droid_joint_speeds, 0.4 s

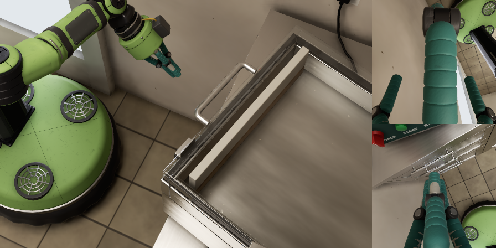R joints 103 16 -108 101 -122 71 -87, 574 -2 179, 65 3 -76, 4 -100 0, 2. L joints 145 -17 142 68 -147 -90 -26, 516 248 391, 0 0 -100, 0 -100 0, 102. Torso joints 819. Camera 891 -638 1378, -18 40 -90, 91 42 1

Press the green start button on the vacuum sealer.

[-0.40, -0.40, -0.29, -0.57, -1.01, -0.14, 0.46, 1.00, 0.00, 0.00, 0.00, 0.00, 0.00, 0.00, 0.00, 0.00, 0.000]
